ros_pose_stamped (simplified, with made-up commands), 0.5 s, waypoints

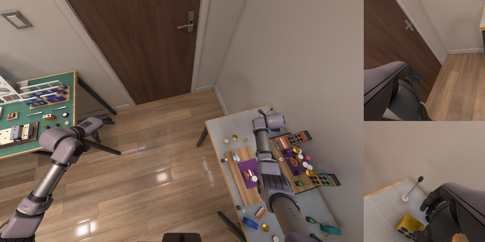R 521 -534 892, -1 0 -100, 50 -87 0, 40, tips 15 19 125, 23 74 126, 5 74 125, -11 40 66, -27 38 59. L 419 392 1031, 0 0 -100, -93 37 0, 96, tips 15 12 123, 26 -105 124, 5 -106 125, -16 -106 122, -40 -102 103. Base. Head 0 69. Camera 216 0 1707, 36 0 -93, 0 -100 0
right_pose: {position: {x: 0.5209, y: -0.5340, z: 0.8918}, orientation: {x: -0.967, y: -0.257, z: 0.004, w: 0.002}}
right_gripper: {position: 0.0401}
right_thumb: {thumb_x: 0.0151, thumb_y: 0.0190, thumb_z: 0.1246}
right_index: {index_x: 0.0229, index_y: 0.0741, index_z: 0.1256}
right_middle: {middle_x: 0.0050, middle_y: 0.0740, middle_z: 0.1251}
right_ring: {ring_x: -0.0113, ring_y: 0.0404, ring_z: 0.0656}
right_little: {little_x: -0.0271, little_y: 0.0379, little_z: 0.0594}
left_pose: {position: {x: 0.4195, y: 0.3921, z: 1.0306}, orientation: {x: -0.559, y: 0.829, z: 0.001, w: 0.000}}
left_gripper: {position: 0.0960}
left_thumb: {thumb_x: 0.0151, thumb_y: 0.0120, thumb_z: 0.1231}
left_index: {index_x: 0.0259, index_y: -0.1055, index_z: 0.1244}
left_middle: {middle_x: 0.0050, middle_y: -0.1062, middle_z: 0.1253}
left_ring: {ring_x: -0.0161, ring_y: -0.1063, ring_z: 0.1217}
left_little: {little_x: -0.0397, little_y: -0.1021, little_z: 0.1032}
base: {forward: 0.0000, left: 0.0000, turn_left: 0.000}
head: {pan: 0.002, tilt: 1.200}

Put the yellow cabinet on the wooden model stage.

right_pose: {position: {x: 0.5233, y: -0.5342, z: 0.8882}, orientation: {x: -0.967, y: -0.255, z: 0.002, w: -0.003}}
right_gripper: {position: 0.0403}
right_thumb: {thumb_x: 0.0152, thumb_y: 0.0190, thumb_z: 0.1246}
right_index: {index_x: 0.0231, index_y: 0.0741, index_z: 0.1256}
right_ring: {ring_x: -0.0115, ring_y: 0.0404, ring_z: 0.0657}
right_little: {little_x: -0.0274, little_y: 0.0379, little_z: 0.0588}
left_pose: {position: {x: 0.4194, y: 0.3924, z: 1.0307}, orientation: {x: -0.559, y: 0.829, z: 0.001, w: 0.000}}
left_thumb: {thumb_x: 0.0150, thumb_y: 0.0119, thumb_z: 0.1231}
left_index: {index_x: 0.0259, index_y: -0.1054, index_z: 0.1244}
